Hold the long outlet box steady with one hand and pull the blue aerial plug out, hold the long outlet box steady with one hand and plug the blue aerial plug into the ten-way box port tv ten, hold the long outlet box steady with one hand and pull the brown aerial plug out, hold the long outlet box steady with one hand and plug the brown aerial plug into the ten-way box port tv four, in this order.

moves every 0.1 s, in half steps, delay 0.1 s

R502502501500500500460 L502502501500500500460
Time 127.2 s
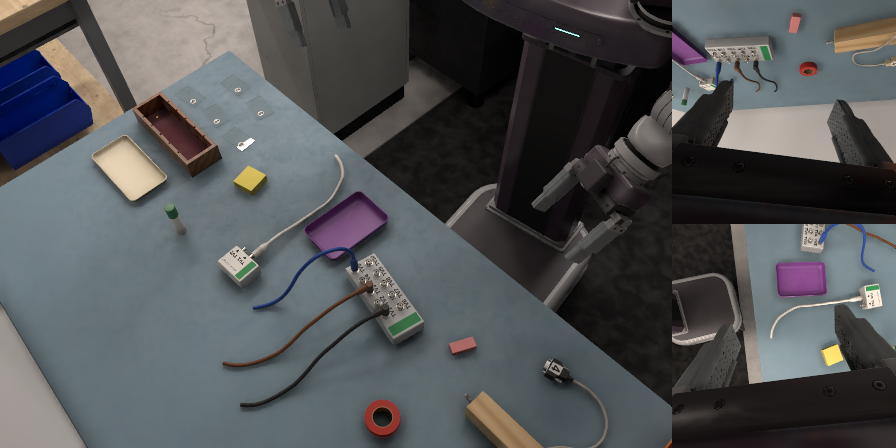C554 R479673480523582448428478434094e498565516 L562693385439576478525492403094e600581405

R502508491504504498460 L494504500494506500460
R504518477510508495460 L487508500487518500460
R507530458517516493474 L479512500479528497460
R509538444521522491500 L473514501474536496460
R510544437523524491500 L470516501471540496486
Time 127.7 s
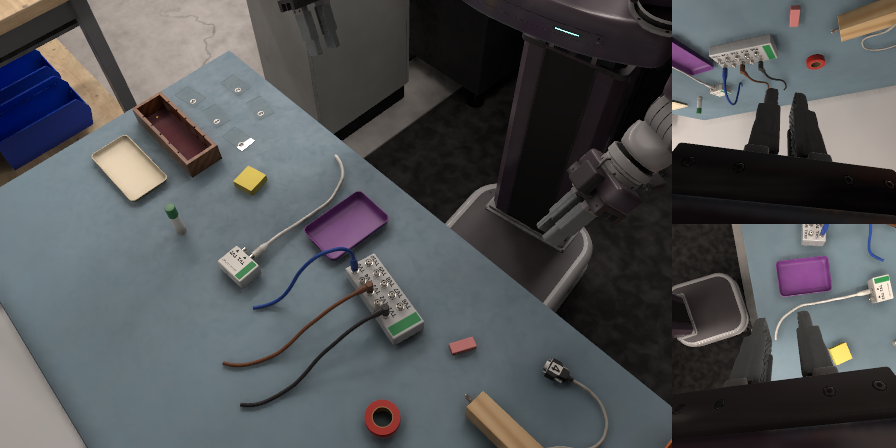C554 R480677474522586453422487438028e497566511 L559695385437574479510481402000e599583405

R509546434524526494500 L470516501470542498500
R509544434522528496500 L470514501470542498500
R509544434518530497500 L470514501469540497500
R508544433516530500500 L470516501469540497500
R508544433514532502500 L470516504469540499500
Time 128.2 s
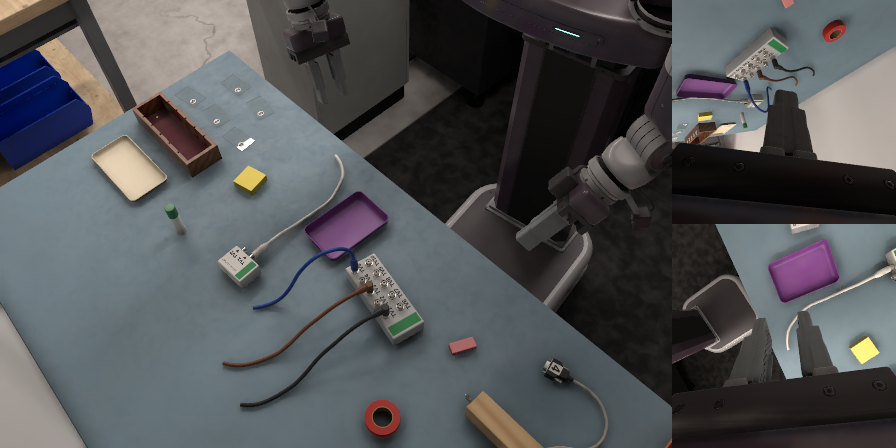C554 R482689456518593467409502458028e496572494 L551699385432571484474455414000e594589403

R506544431511532502500 L472514502469540499500
R506544431510532504500 L472516502469540499500
R506544431507532504500 L470514501467540498500
R508542430503532505500 L470516501467538498500
R508542430500532506500 L470516504467538501500
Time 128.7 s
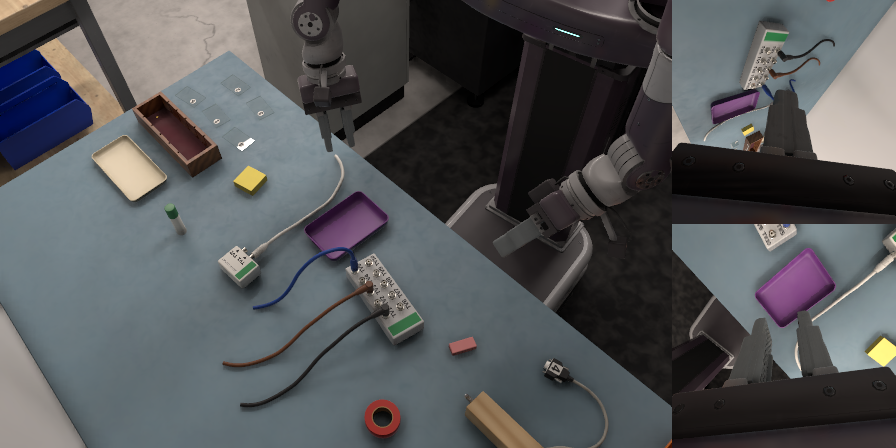C554 R484700438507596473401503485028e499581477 L542702384428568489447435446000e590595402

R506542429498532506500 L470516504467540501500
R506542426495534506500 L472514502467540501500
R507542427492532503500 L472514502467538501500
R505544430490530502500 L472514502467538501500
R502548433490528502500 L470516504466538502500
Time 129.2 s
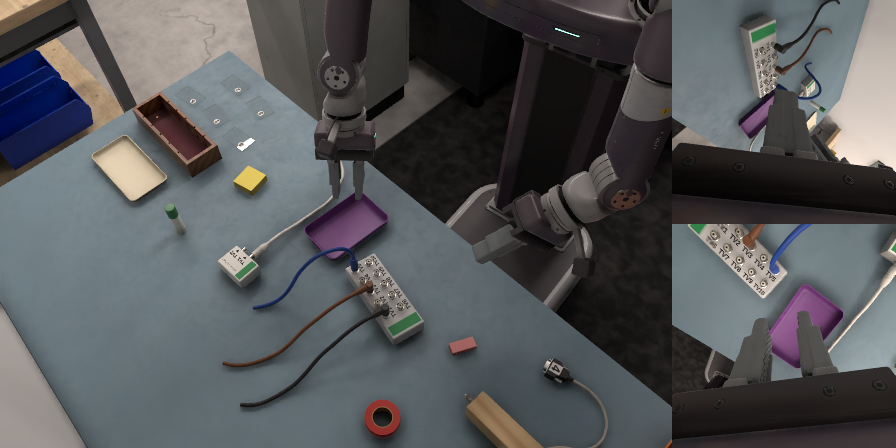C554 R486712420496595470401500514028e504593463 L535706384425566496435425489000e586601402

R503556444490522502500 L470516504466538502500
R501564459493514502500 L472516502466538502500
R498560475496508502500 L470514501466538502500
R495548488 L470514504466536502500
R497530495 L472514502465536504500
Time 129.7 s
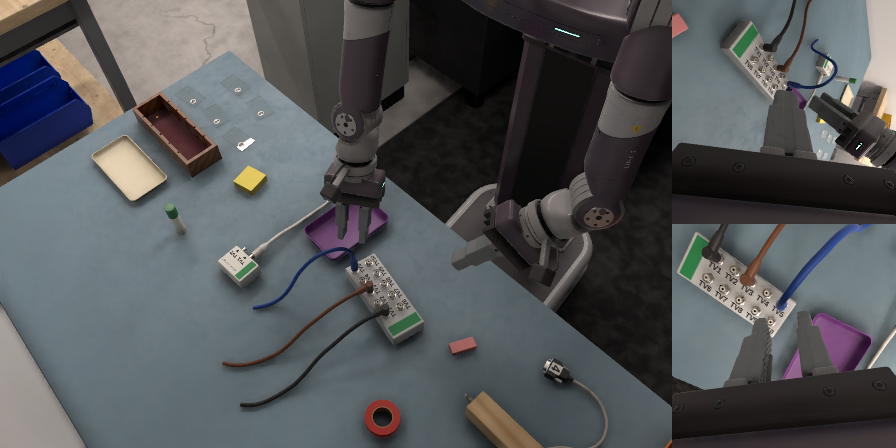C554 R487727409490594467404500528028e507610456 L526710385423564503440427534000e582607401

L472516502465538504500
L472516502465538504500
L472516502466536505500
L472516502466536505500
L472514502466536505500
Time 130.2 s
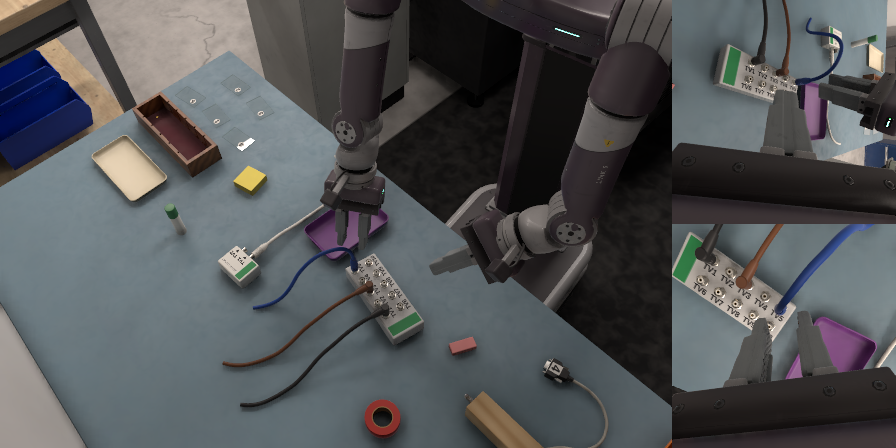C554 R486729408490594467404500528028e507614456 L519714385423563510462442572000e578614402

L472514502465536504500
L472516502466536505500
L472516502465536507500
L472516502465538507500
L472516502465538507500
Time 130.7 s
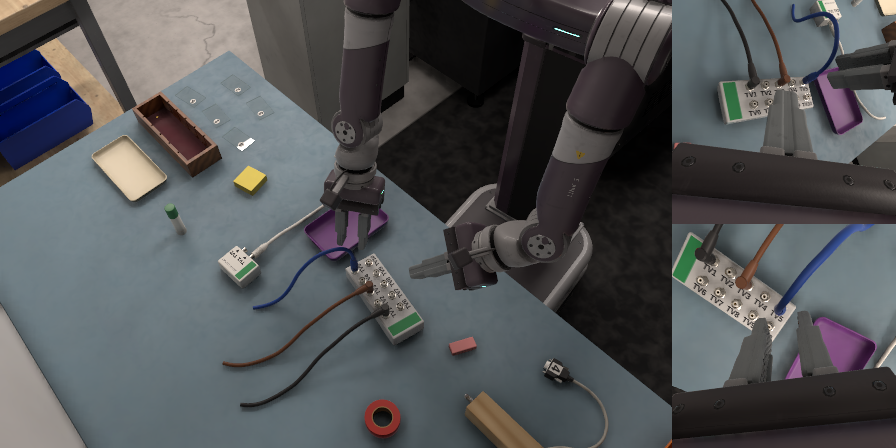C554 R486729408490594467404500528028e507614456 L511718385424563516493468595000e574621402

L472516502467536508500
L470530504467534508500
L465550504469532508500
L467564508478524504500
L474562506
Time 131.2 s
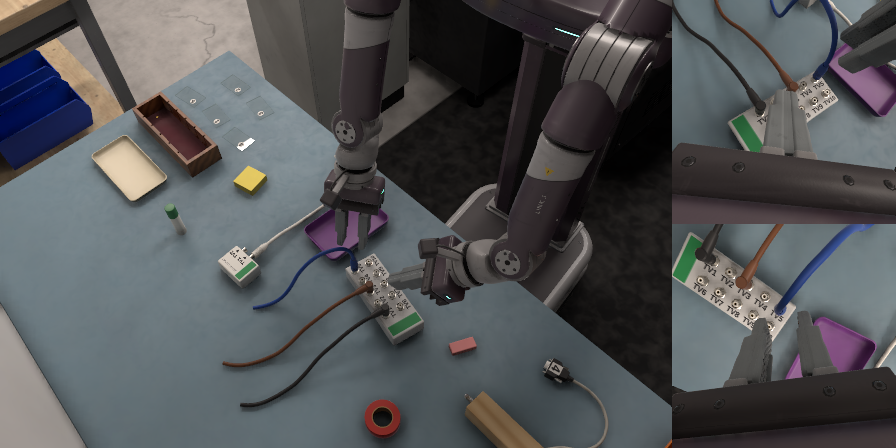C554 R486729408490594466404500528028e507613456 L502727385426564522526497597000e570631403

L485542505496502502500
L495520503
L502504501
hold
hold
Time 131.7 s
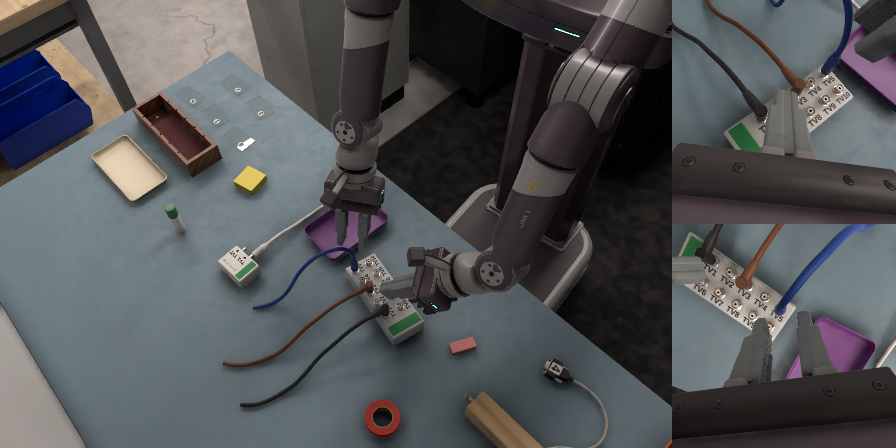C554 R486729408490594466404500528028e507613456 L499734386426564522528500596000e568642404

hold
L502502501
R502502504
hold
hold
R502504501 L500504503
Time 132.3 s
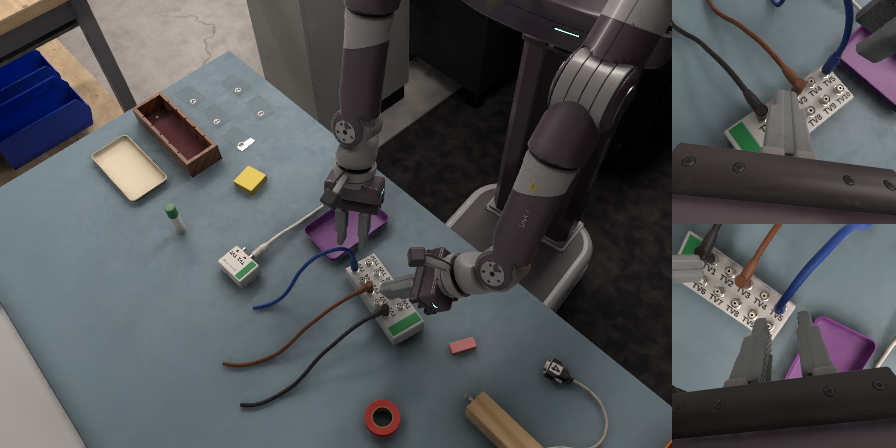C554 R486729409490594467404500528028e507614456 L499734386426564521528500596000e568642404

R503516497 L497520503
R504528493 L495534503
R504536490500498500500 L494540500
R500536487 L497538500
R501534490 L500532503
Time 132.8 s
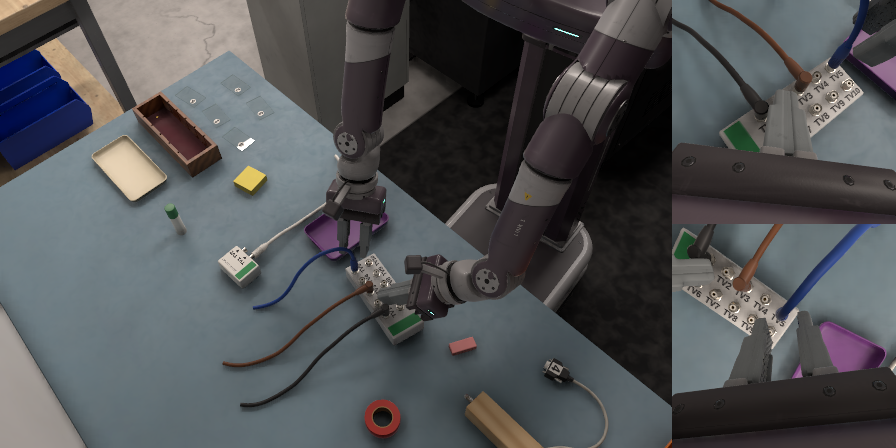C554 R487735407490594467404500527028e507618454 L498741386426564522528500596000e568648405

R499528492 L500526506
R499524492 L500522506
R497522492 L502526507
R497516495 L505528510
hold
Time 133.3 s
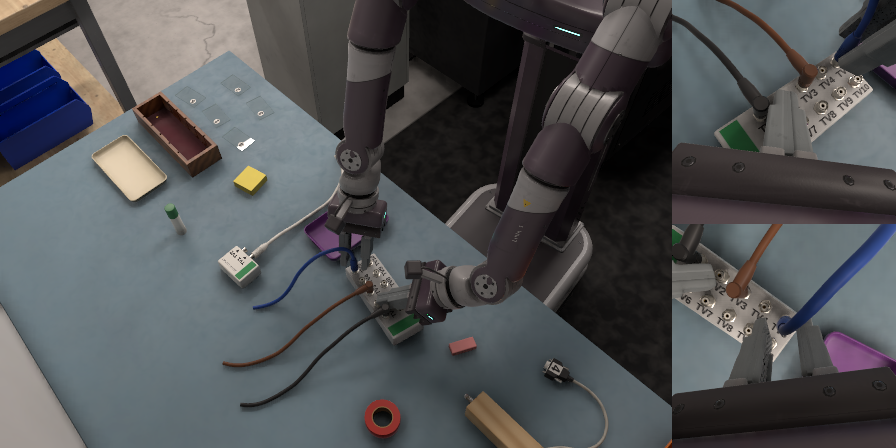C554 R487742405490594466404500527028e507626452 L497744386425563521528501596000e569654406

hold
R498502496500500500472
hold
hold
R500502500
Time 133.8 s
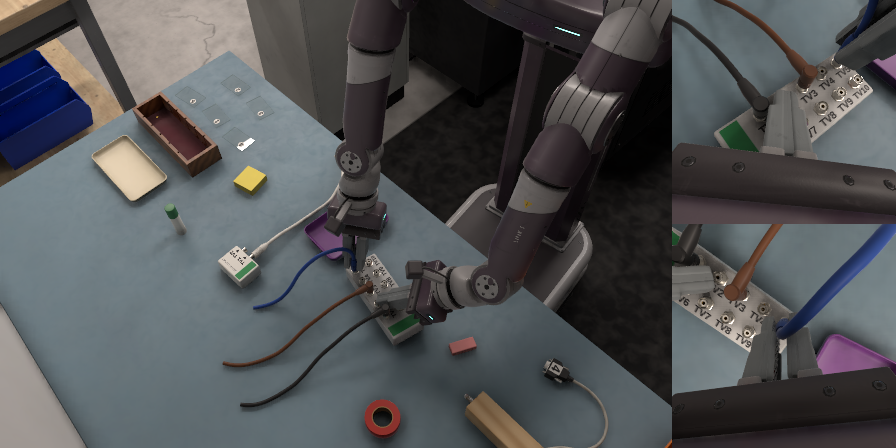C554 R487742404490594466404500527013e507627452 L497744386424562521528501596000e569654406

hold
hold
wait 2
R498502499
hold
hold
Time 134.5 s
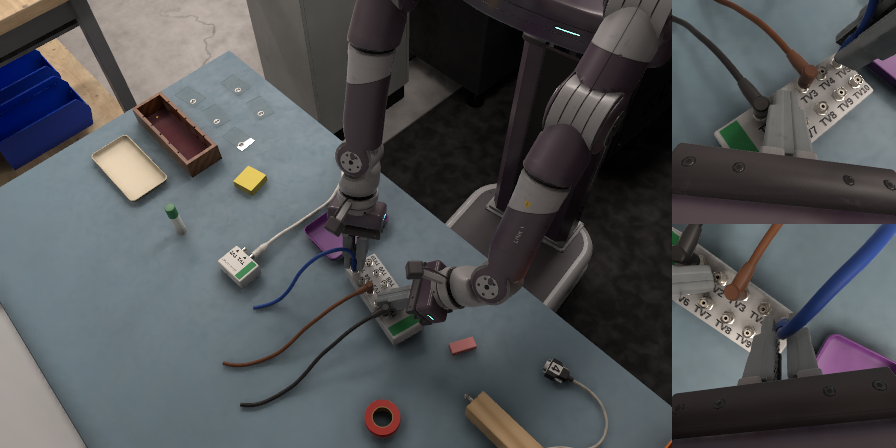C554 R487742404490594466404500527012e507627452 L497744386424562521528501596000e569654406

R498496499
R498488499
R498480499
R498474499
R498480499
hold
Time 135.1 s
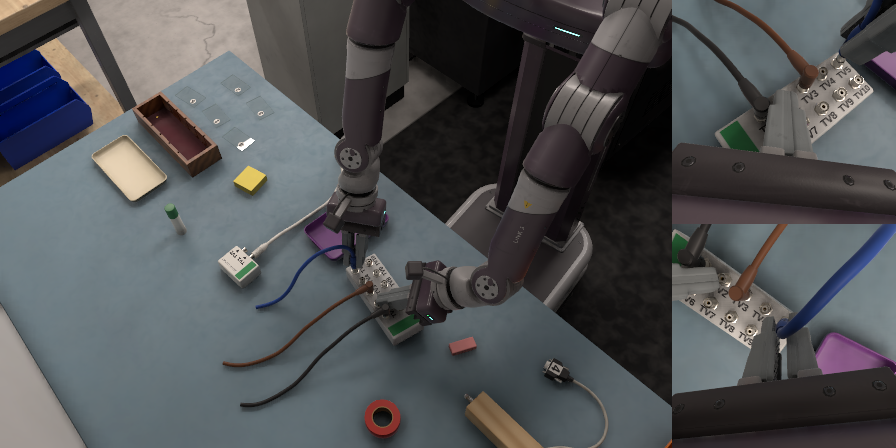C554 R486738404490594466404500527012e507623452 L497744386424562521528501596000e569654406

L505528507
hold
R503504500
R513504506
R525506514
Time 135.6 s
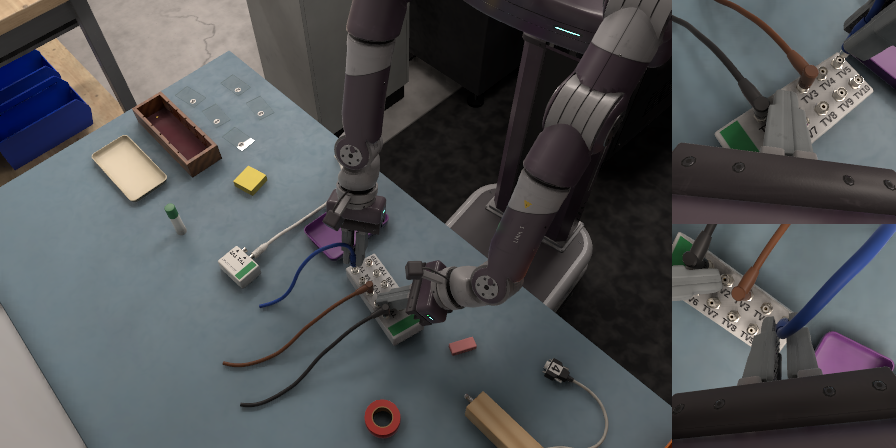C554 R487738404490594466404500527012e507623452 L497744386424562521528501596000e569655406

R532508518
R532508518
R521508513
hold
hold
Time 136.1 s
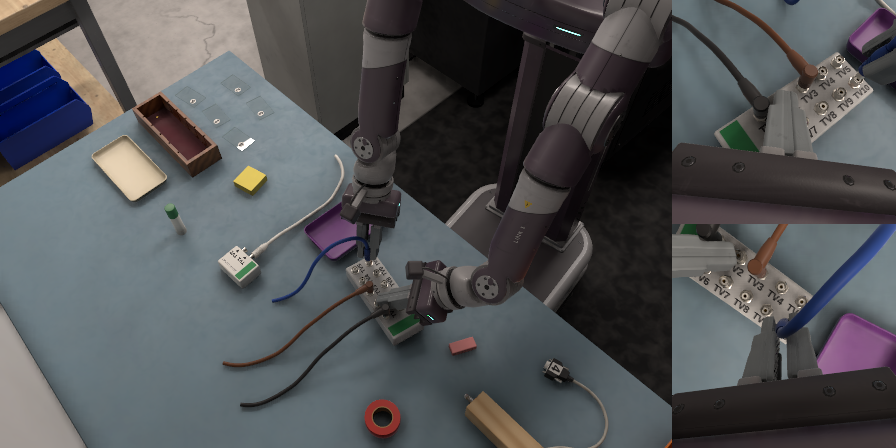C554 R493738408490594466404499527012e512623456 L497744386424562521528501596000e569655406

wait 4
R498504499
hold
hold
hold
R498506499
R497508500
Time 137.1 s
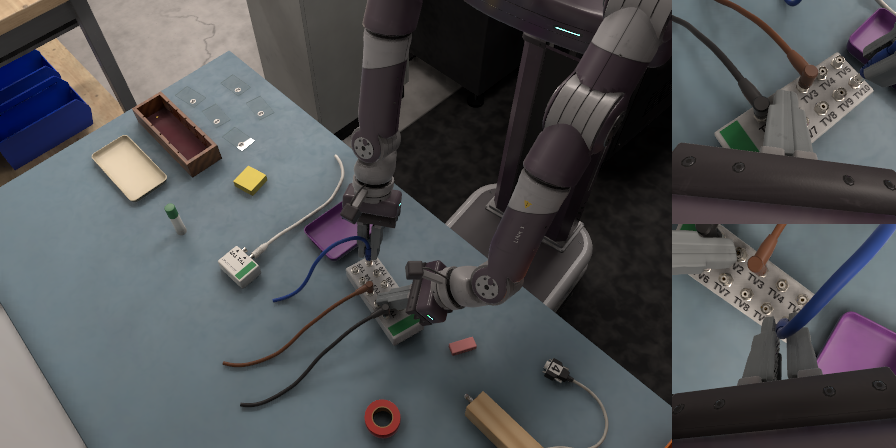C554 R493739408490594466404500527012e512623456 L497744386424562521528501596000e569655406

R497510500
R500512500
R500514500
R498516499
R498518499
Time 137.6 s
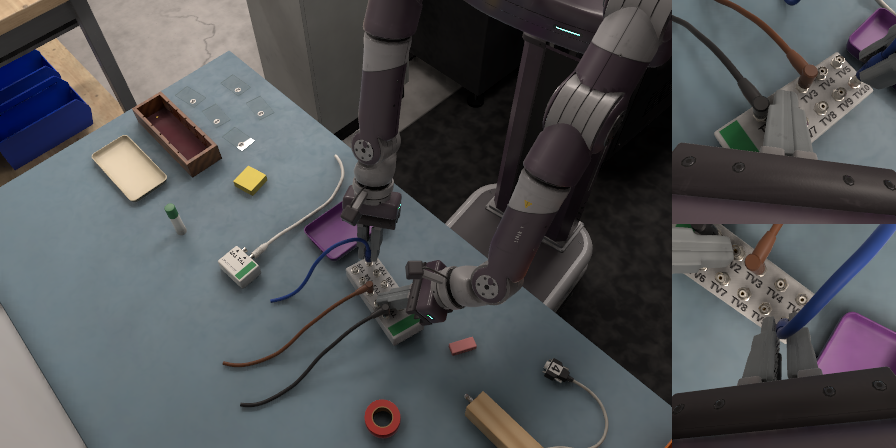C554 R493740408490594466404500527012e512625456 L497744386425562521528501596000e569655406

R498522499
R498524499
R498526499
hold
hold
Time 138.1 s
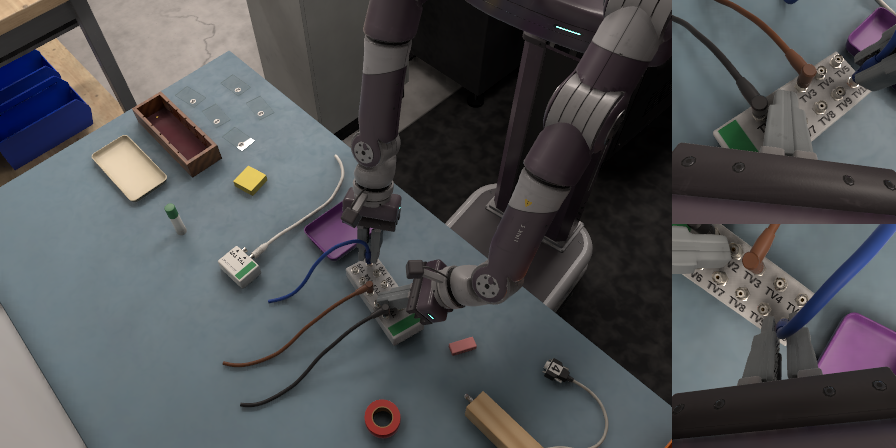C554 R493742408490593466404500527012e512627456 L498744387425562521528501596000e569655406

R500516500
R500510500
R500506500
R500502500
hold
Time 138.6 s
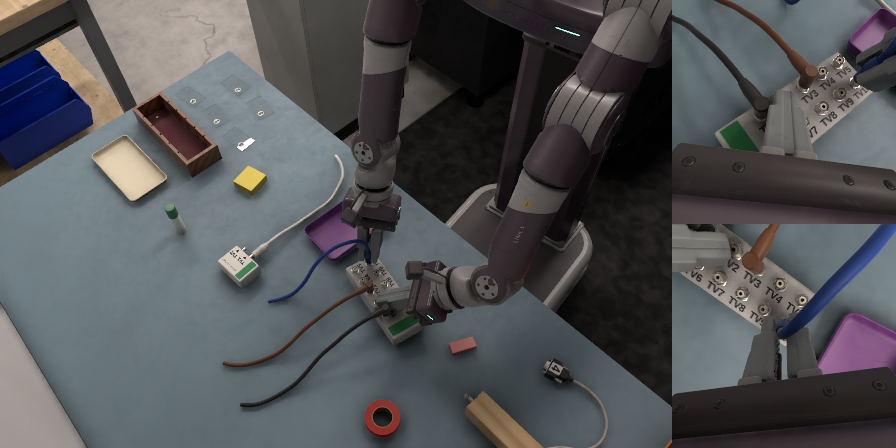C554 R493742408490594466404500527012e512627456 L497744386424562521528501596000e569655406

hold
R500502500500500500512
hold
hold
hold
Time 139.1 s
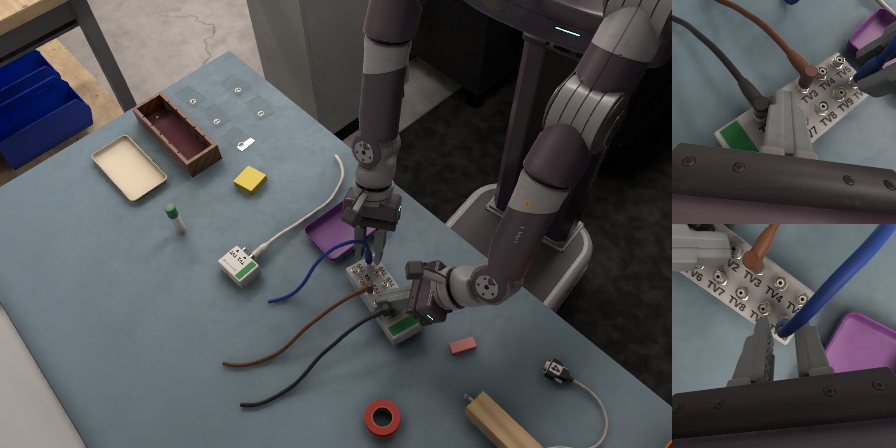C554 R493742408490594466404500527024e512626456 L497744386425562521528501596000e569654406

R500498500 L506524508
R506482511500504500500 L503506503
R514464520500510500500 L500486500
R526462522500522500500 L497464500
R534466516500532500504 L501450498
R535474509500536500500 L512456492500500503500
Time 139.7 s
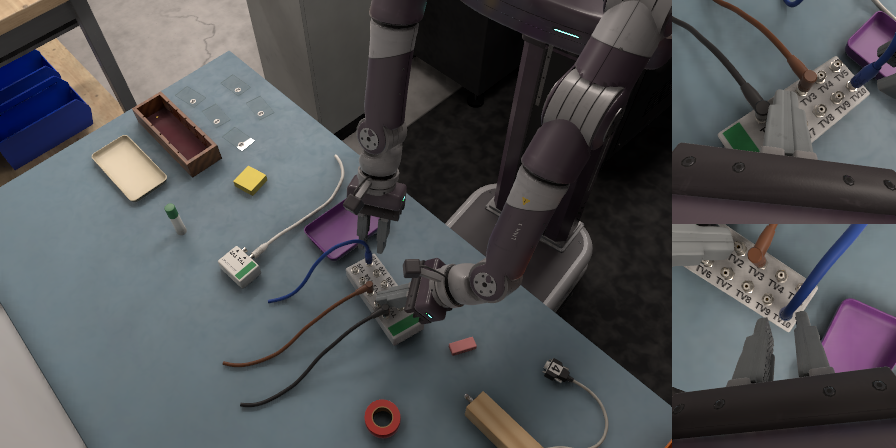C554 R496736411487593467406500535024e516620460 L497741386426564521528500596000e568649405

R528480495500538500500 L520470480502502507500
R517490475500538500500 L528490471504502511500
R507496456500538500500 L529508470504502511500
R500500448500538500500 L520528480503500508500
R498500448500536500500 L508536494
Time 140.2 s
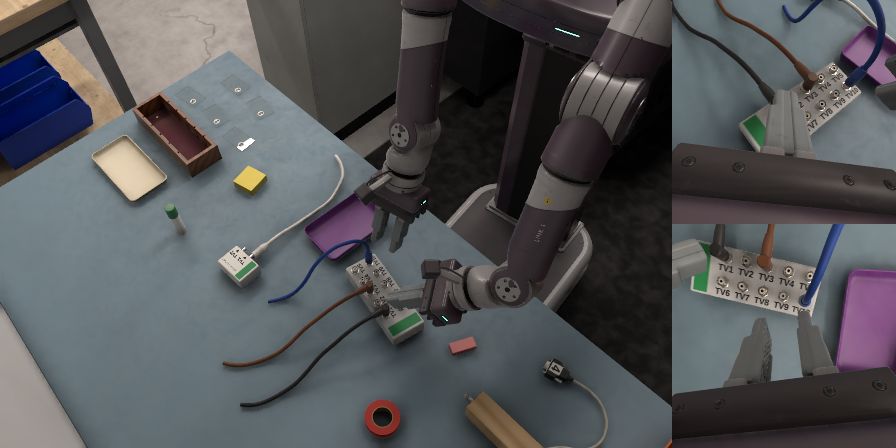C554 R501731407477593473423500564028e525618457 L502734381422559523528500596000e572646401

R491500452499536502500 L502526501
R484500460499534502500 L500510503
R478500470499528502500
R478500483499520502500
R484502494499512502500
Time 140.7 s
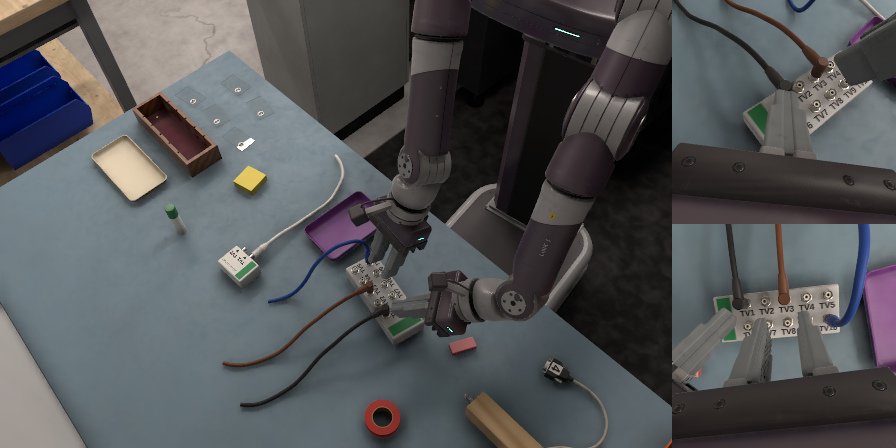C554 R498730395469593481447500585028e527624450 L503739380421557523528500596000e574653401

hold
hold
hold
hold
hold
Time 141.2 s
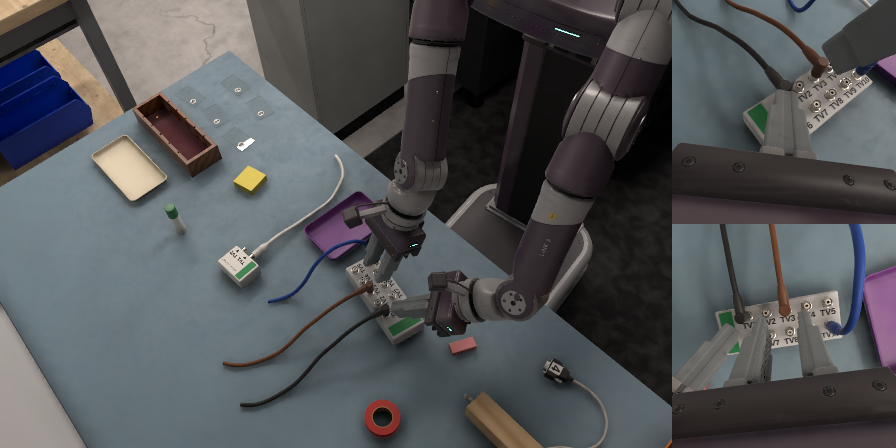C554 R496730394468593482451500587028e526625449 L503739380421557523528500596000e574653401

R502500504
hold
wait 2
R493520499 L500514500
R485538495 L500526503
R484546494 L502530504
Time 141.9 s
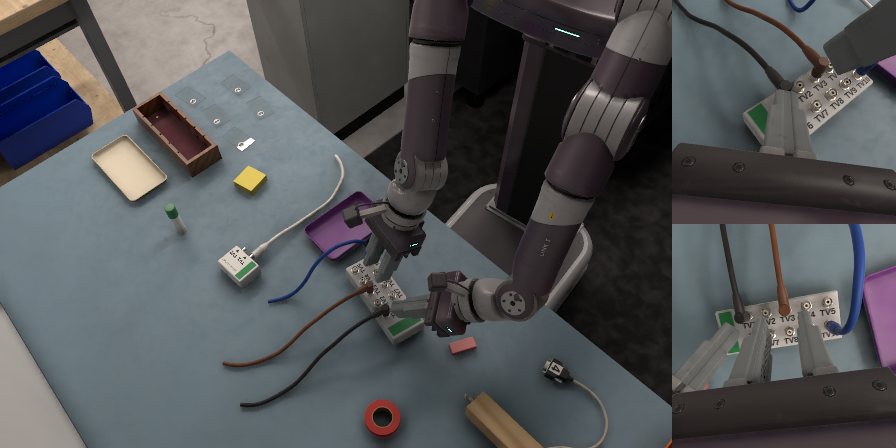C554 R496731394468593482451500587028e526626449 L503740380421557523528500596000e574654401

R488540492 L500524503
R490536494 L500526506
R490530496 L502530510
R493520499 L504534511
R497510497
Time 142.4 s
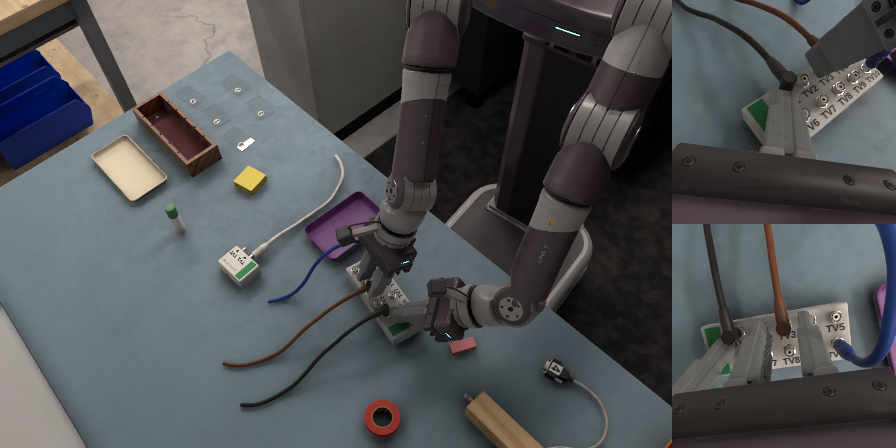C554 R492741393468593483451499587028e524638449 L503744380420556523528501596000e575660402

hold
R498504496500500500472 L506534511
hold
hold
hold
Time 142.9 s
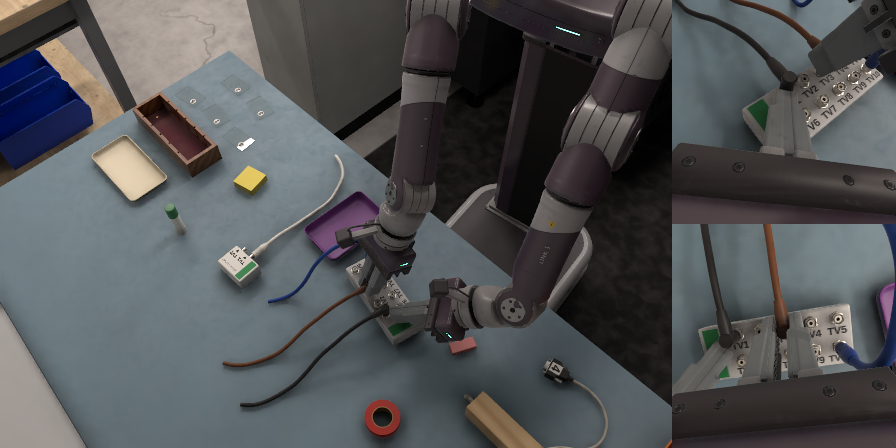C554 R492742392468593482451500587013e524640449 L503744379419554523528501596000e575661402

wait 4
R495504496
hold
hold
R495498496
R495490496
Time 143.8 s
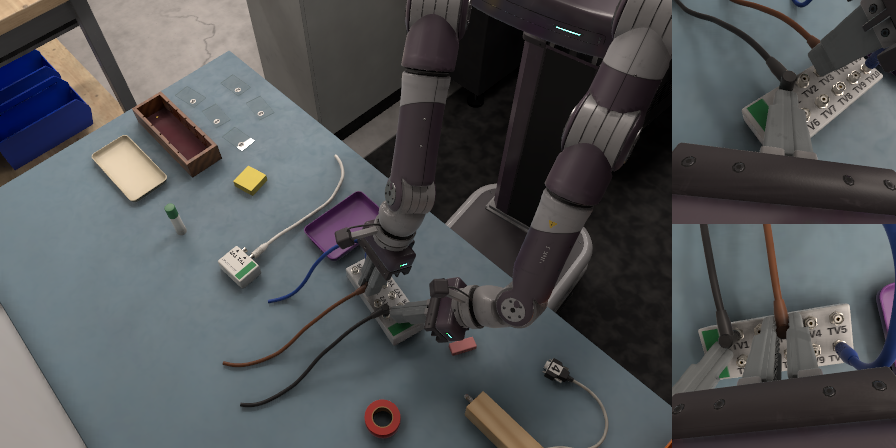C554 R492742392468593482451500587013e524640449 L503744380419554523528501596000e575661402

R495480496500500500500
R495474496
R495478496
hold
hold
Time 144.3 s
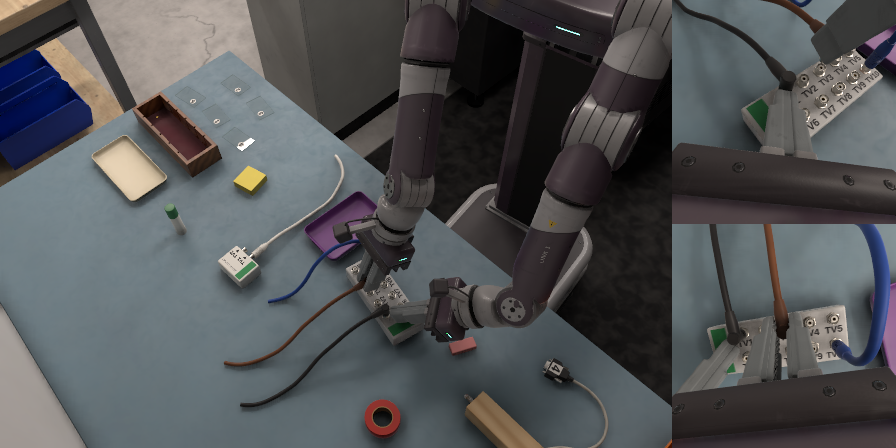C554 R492738392468593482451500587013e523635449 L503744380419554523528501596000e575661402

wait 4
R500504497
hold
hold
R498504499
hold
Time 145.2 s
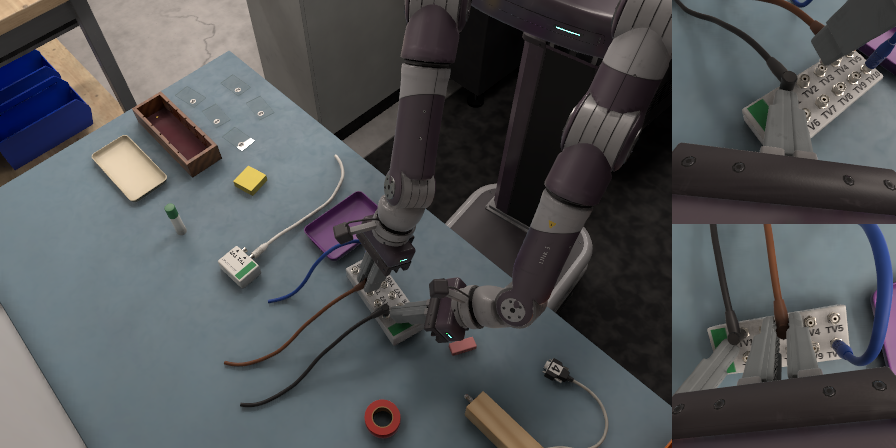C554 R492738392468593482451500587013e523635448 L503744379419554523528501596000e575661402

R495506506
R489506519
R485508527
R485506527
R489506519
R493506508
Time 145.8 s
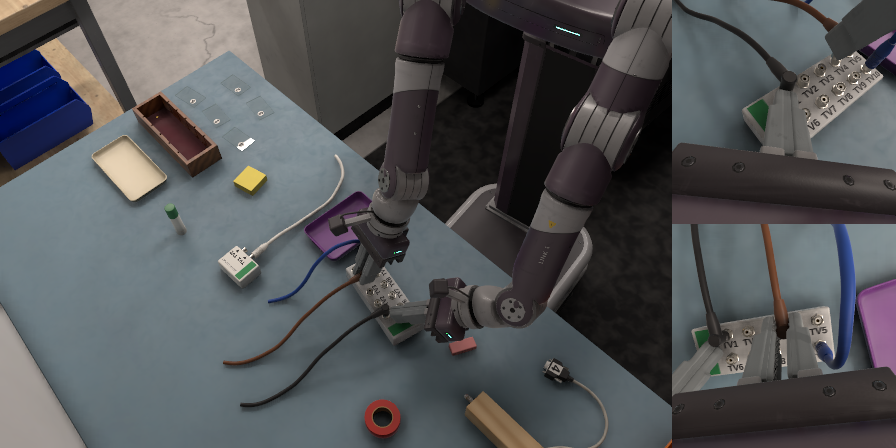C554 R490739397468593482451500587013e522633450 L503744380419554523528501596000e575661402

hold
R498504499
hold
R498504499
R498506499
R497510497
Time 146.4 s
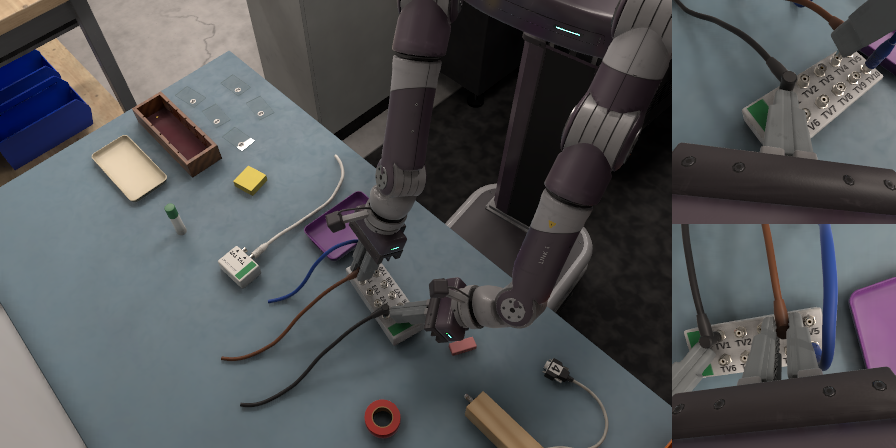C554 R489739398468593482451500587013e521633450 L503744380419554523528501596000e575661402

R497514497
R498514499
R498514499
R498518499
R498520499
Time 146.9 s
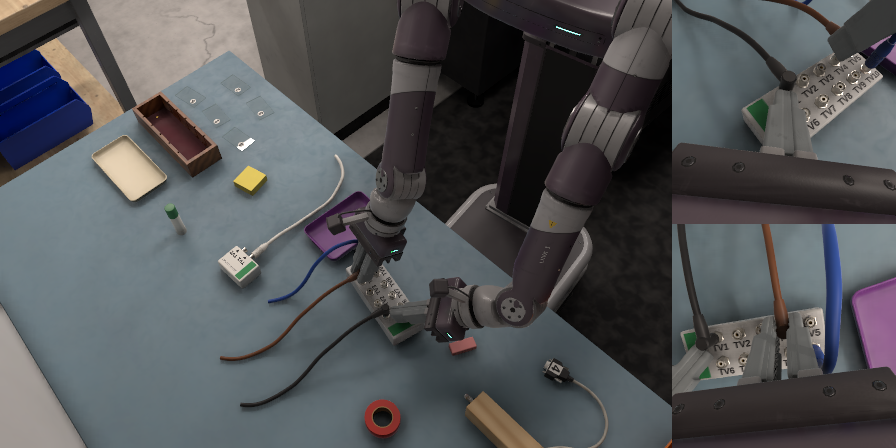C554 R489741398468593482451500587013e521634450 L503744380419554523528501596000e575661402

R498524499
R498526499
R498526499
hold
R498518499
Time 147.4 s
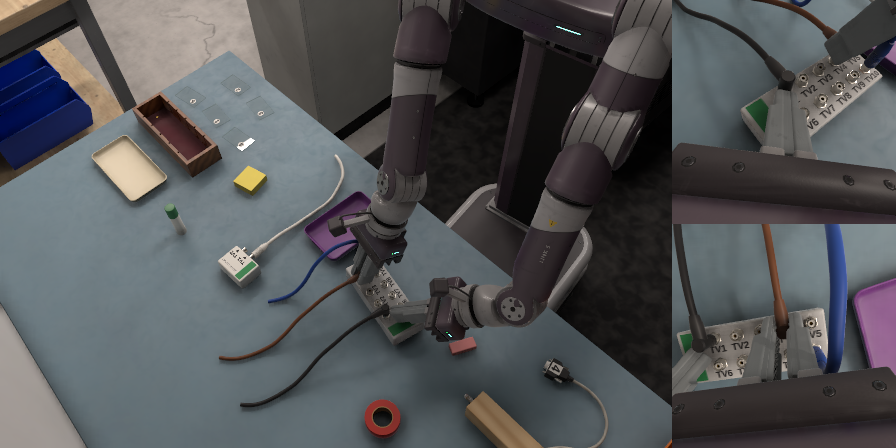C554 R489742398467593482451500587013e521637450 L503744380419554523528501596000e575661402

R498512499
R498508499
R498502499
R498500499
hold
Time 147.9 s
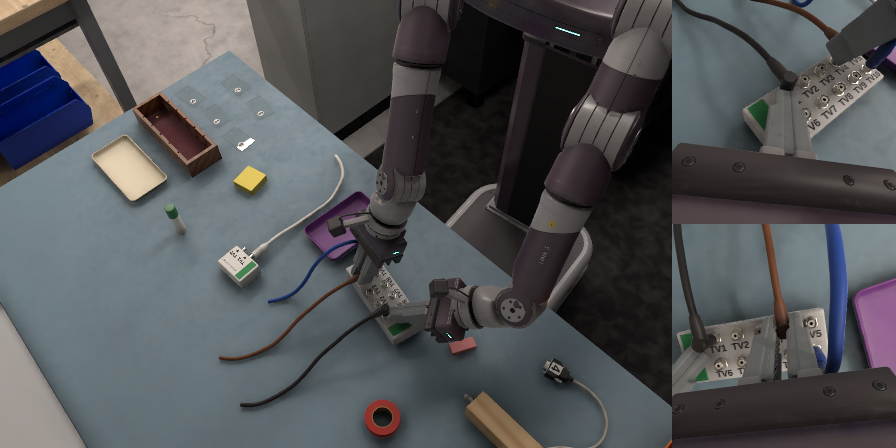C554 R489742398468593482451500587013e521636450 L503744379419554523528501596000e575661402

hold
R498500499500500500510
R498500499500500500507
hold
hold
R503496500 L505524510
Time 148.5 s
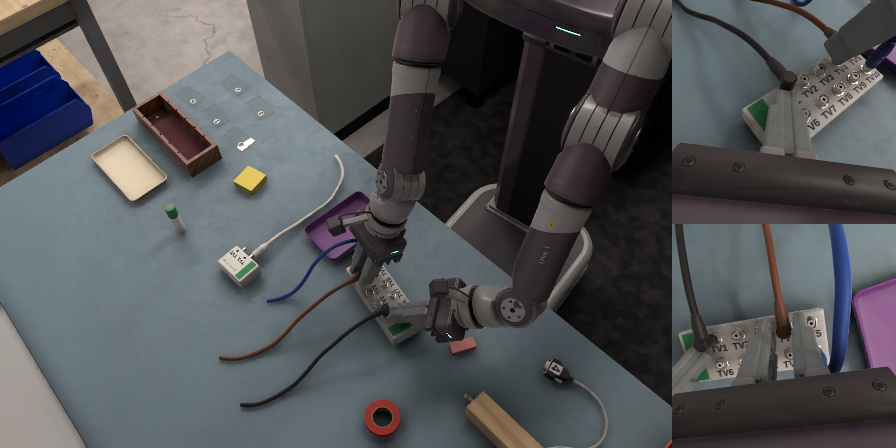C554 R489741398468593482451500587020e521635450 L503744380419554523528501596000e575661402

R510474504 L502502504
R520448507 L505480494499500492500
R529422509 L518458479496500489500
R538410514 L536442470494500482500
R545408518 L546426466494500476500
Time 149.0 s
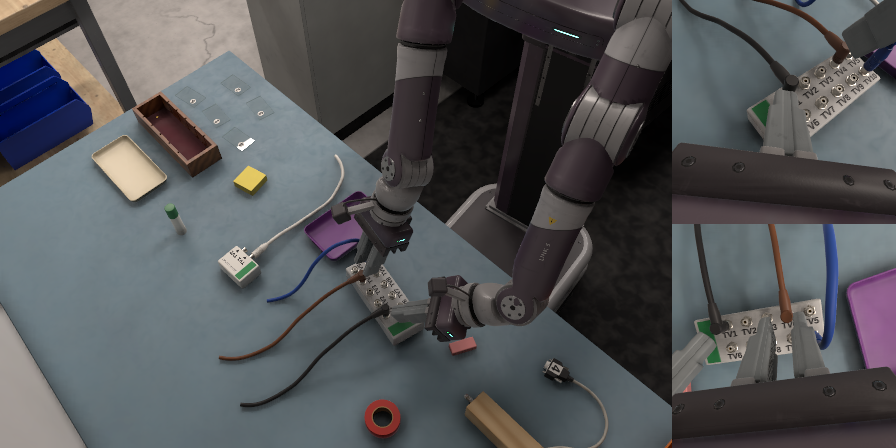C554 R492732399468593482451500587020e523624451 L504740378422558523528500596000e574653400

R542420518501500498540 L541420464494502476540
R535438517 L532430469494502479540
R525460514 L521452481496502483540
R513482509 L511476494498500490520
hold
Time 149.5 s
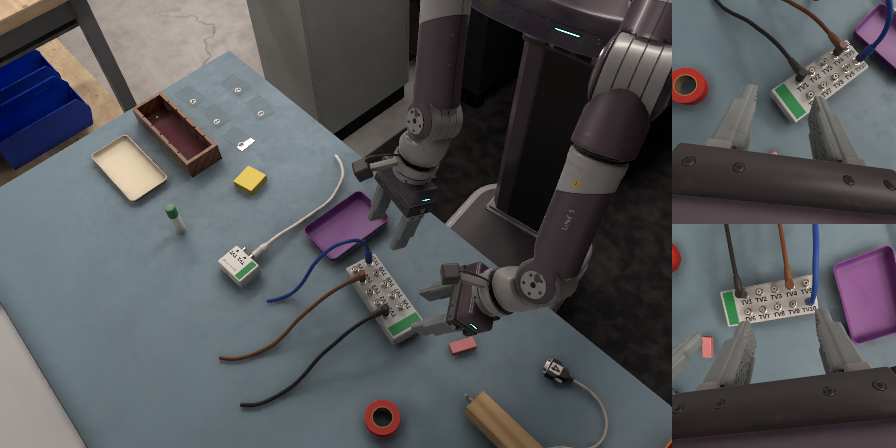C554 R502712403468593482451500587060e530605455 L513722370433572519528500596053e576629396

hold
hold
hold
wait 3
R502502504
R503500505
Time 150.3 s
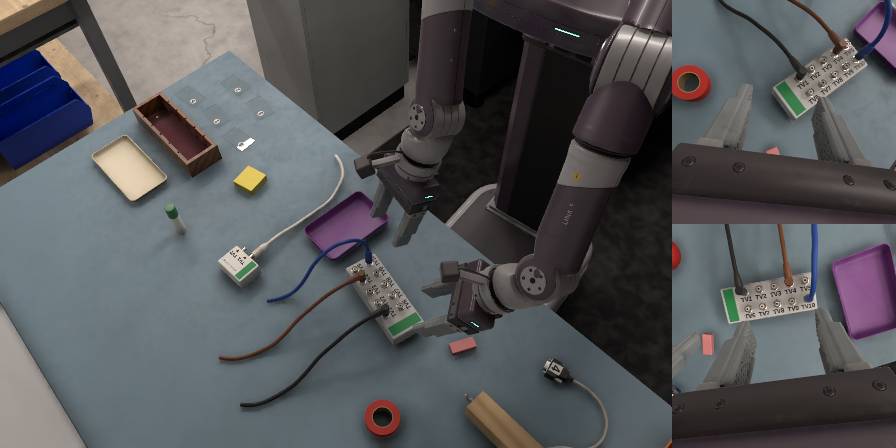C554 R502712403468593482451500587060e530604455 L514721369435573519528500596060e576627396

hold
hold
hold
hold
hold
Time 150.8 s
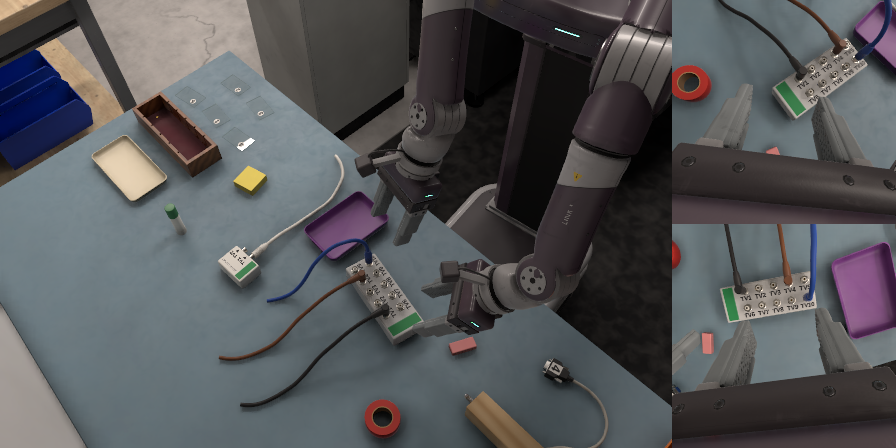C554 R503711403468593482451500587060e530603456 L514722369435573519528500596060e576627396

hold
hold
hold
hold
hold
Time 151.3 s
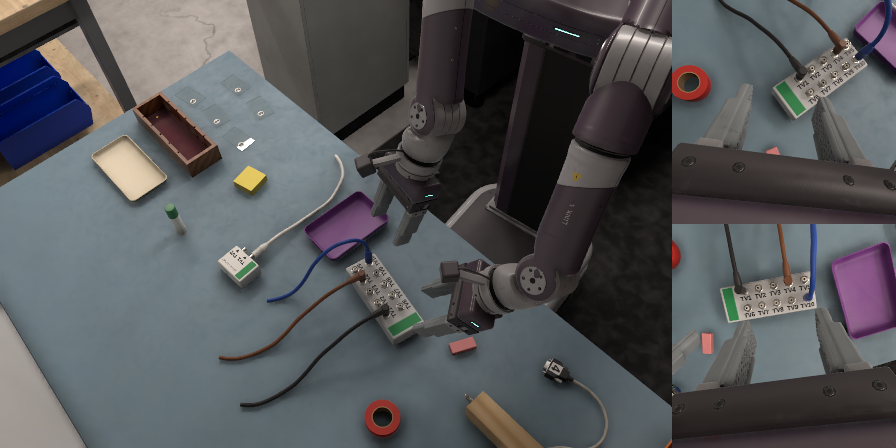C554 R503711403468593482451500587060e530603456 L514722369435573519528500596060e576627396

done
